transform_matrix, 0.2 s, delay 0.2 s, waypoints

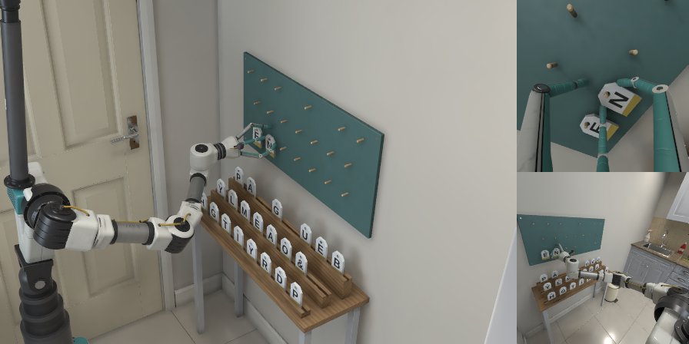R 932 58 354, 100 4 -1, -1 0 -100, 62, tips 0 -38 199, 32 19 199, -32 19 199. Base. Camera -220 -1792 1536, 44 73 -52, 86 -51 1
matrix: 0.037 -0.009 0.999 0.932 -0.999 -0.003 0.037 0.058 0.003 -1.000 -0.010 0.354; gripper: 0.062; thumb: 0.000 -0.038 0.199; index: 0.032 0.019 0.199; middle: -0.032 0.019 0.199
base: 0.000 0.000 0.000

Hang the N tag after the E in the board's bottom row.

matrix: 0.037 -0.022 0.999 0.933 -0.999 -0.001 0.037 0.058 0.000 -1.000 -0.022 0.353; gripper: 0.073; thumb: 0.000 -0.047 0.199; index: 0.033 0.025 0.199; middle: -0.032 0.026 0.199
